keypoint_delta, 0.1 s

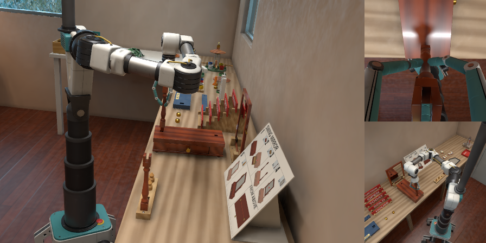R -34 562 1532, -1 100 -3, -53 -3 -85, 10, tips 0 -10 198, 10 6 198, -10 6 199. Base. Camera 784, 4 39 92, 100 -9 0

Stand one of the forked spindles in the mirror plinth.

R496501503502500509497500492t500516494i471485486m529487486 B500500500
